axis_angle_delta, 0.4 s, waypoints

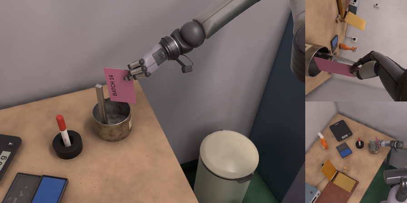R 307 -499 952, 66 -55 -52, 73 62 28, 0, tips 14 34 104, 16 43 106, 5 38 53, -9 37 47. Camera 615 81 1525, -39 -58 -72, -83 55 0

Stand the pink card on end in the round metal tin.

position: 0.9 -1.0 -0.1; rotation: -0.94 0.16 -0.29 3.8; thumb: 0.4 1.1 -0.4; index: 0.0 -1.4 -0.6; middle: 0.0 0.0 0.0; ring: 0.0 0.0 0.0
